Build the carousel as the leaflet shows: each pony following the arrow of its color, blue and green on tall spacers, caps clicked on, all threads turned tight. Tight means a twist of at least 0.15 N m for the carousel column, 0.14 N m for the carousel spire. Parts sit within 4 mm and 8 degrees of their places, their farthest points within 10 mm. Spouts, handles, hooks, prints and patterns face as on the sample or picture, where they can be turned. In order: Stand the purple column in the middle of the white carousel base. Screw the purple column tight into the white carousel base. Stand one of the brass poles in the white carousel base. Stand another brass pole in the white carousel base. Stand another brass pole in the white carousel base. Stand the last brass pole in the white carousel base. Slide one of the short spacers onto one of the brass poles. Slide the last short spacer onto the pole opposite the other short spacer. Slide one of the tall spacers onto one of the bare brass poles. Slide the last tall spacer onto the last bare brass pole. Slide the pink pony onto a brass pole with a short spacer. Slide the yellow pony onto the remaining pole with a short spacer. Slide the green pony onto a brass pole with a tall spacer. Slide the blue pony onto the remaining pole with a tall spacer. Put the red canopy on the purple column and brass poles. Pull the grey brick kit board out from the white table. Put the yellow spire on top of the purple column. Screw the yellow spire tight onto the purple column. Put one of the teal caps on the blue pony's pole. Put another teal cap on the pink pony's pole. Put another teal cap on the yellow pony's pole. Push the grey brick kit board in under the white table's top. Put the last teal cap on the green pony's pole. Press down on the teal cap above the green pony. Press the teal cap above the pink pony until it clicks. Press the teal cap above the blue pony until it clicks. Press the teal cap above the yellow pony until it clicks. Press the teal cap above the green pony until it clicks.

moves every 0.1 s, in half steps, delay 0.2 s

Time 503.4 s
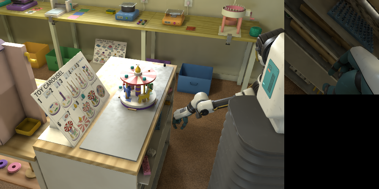C536 R549757513500600501401500511009t515530624i515564626m506544575r490540566l478539559e644677491

B507525501
hold
R503500508
hold
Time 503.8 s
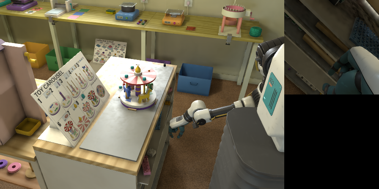C536 R545757501500600501401500510009t515530624i515564626m506544575r490540566l478539559e639677480

hold
hold
hold
hold
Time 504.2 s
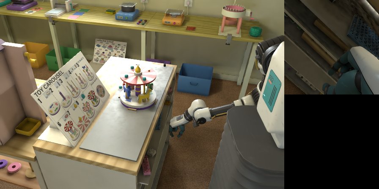C536 R545758503500600500401500510009t515530624i515564626m506544575r490540566l478539559e639677481

hold
hold
hold
R501496497500502500500
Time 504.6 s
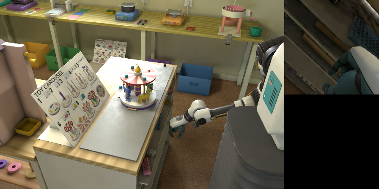C536 R545758502500600500401500510009t515530624i515564626m506544575r490540566l478539559e639677480

R504494495
R504496495500502500500
hold
hold
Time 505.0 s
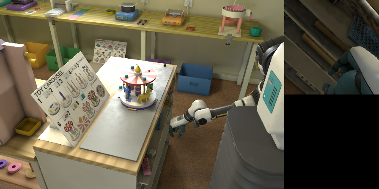C536 R546757502500600500401500511009t515530624i515564626m506544575r490540566l478539559e640676480

hold
R483498504
R468498510
R462496511
R465496509
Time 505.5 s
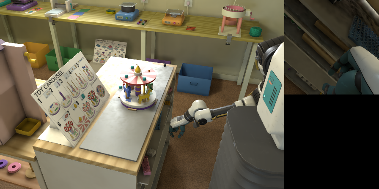C536 R544757502500600500401500512009t515530624i515564626m506544575r490540566l478539559e637677480

R468498507
R472498505
R471496507
R471496507
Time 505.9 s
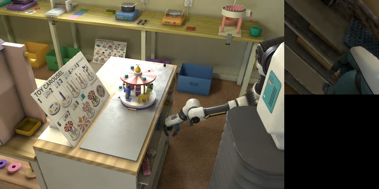C536 R537758504500600500401500512009t515530624i515564626m506543574r490540566l478539559e631679480

R479496504
hold
hold
Rm501501501
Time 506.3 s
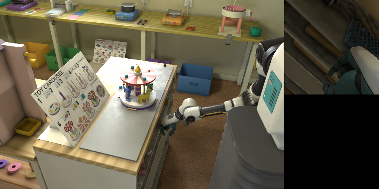C536 R533758506500600500401500512008t515530624i515564626m506543574r490540566l478539559e628680480

R502496499
R520496494
R540496488m500501500
R549498484
R543498485m499500500
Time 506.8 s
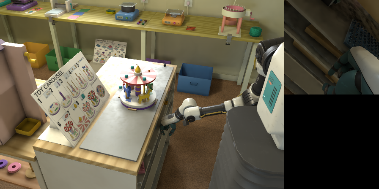C536 R536757505500600500401500512009t515530624i515564626m507544575r490540566l478539559e632679480

R525498491
R509498496
hold
hold
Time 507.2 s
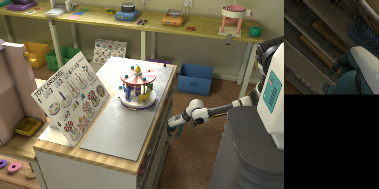C536 R543757503500600500401500512009t515530624i515564626m506544575r490540566l478539559e637677480

R499496498
R499486498e498490501
R499472498e498476501
R497456499e498460501
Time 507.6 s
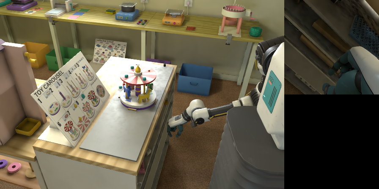C536 R543757503500600500401500512009t515530624i515564626m506544575r490540566l478539559e638677480

R499446498e499452503
R499442498e502450503
R501452497e501454502
R501458497e498458501
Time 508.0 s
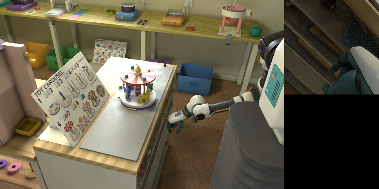C536 R543747503500600500401500512009t515530624i515564626m506544575r490540566l478539559e638668481

R501462497e497460499
R500468500e495462496
R500482500e492472496
hold
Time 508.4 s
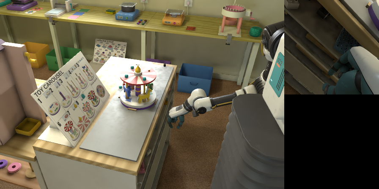C536 R543739503500600500401500512009t515530624i515564626m506544575r490540566l478539559e638659480

hold
hold
hold
R499472498
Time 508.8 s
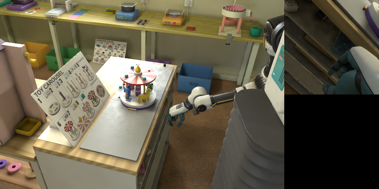C536 R543738503500600500401500512009t515530624i515564626m506544575r490540566l478539559e637658480

R499448498
R499426498
R499420498
R499428498
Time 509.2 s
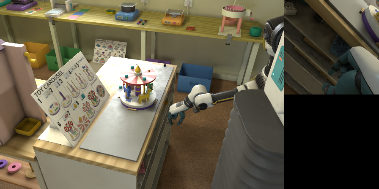C536 R543731503500600500401500512009t515530624i515564626m506544575r490540566l478539559e641655484

R499444498
R499468498
hold
hold
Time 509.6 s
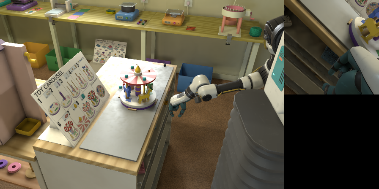C536 R543718503500600500401500512009t515530624i515564626m506544575r490540566l478539559e644650491

hold
Rt500498500i500502500
Rt499490502i500511502m500500508
Rt499476502i503524502m499511532
Rt500469500i507534499m498541547
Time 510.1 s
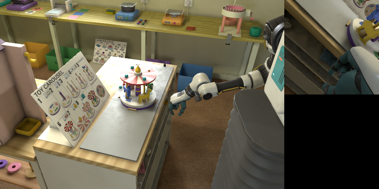C536 R543718503500600500401500512013t515527625i515567626m506544577r490540566l478539559e644650491

Rt501469497i507529497m499554540
Rt501480497i506518497m501549518
hold
Rt500496499i501502499m502512499
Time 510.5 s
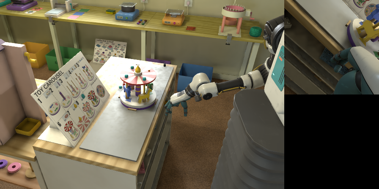C536 R543718503500600500401500512091t515492624i523603625m505594626r490540566l478539559e644650491

Ri500501500
Rt500499500
Rm500501500
hold
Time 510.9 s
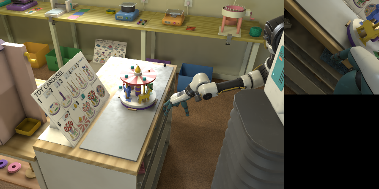C536 R543718503500600500401500512096t515488623i524605625m507606625r490540566l478539559e644650491

hold
hold
R491480501500492500500t500511501i500485501m500488500
R481460508500482500500
R470440513500474500500t500514501i500487500m500488500
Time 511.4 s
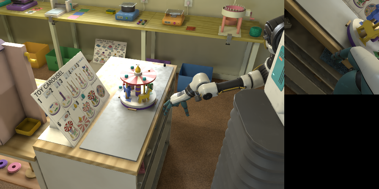C536 R543716503500600500400500510096t515490624i524602625m506604625r490540566l478539559e644649492

R463426517498466501500t500512500i500489500m500488500
R459416518498462501500t500513500i500488500m500488500
R459416518498462501500t500513500i500488500m500488500
R458412516499460503500t500512500i500488500m500488500
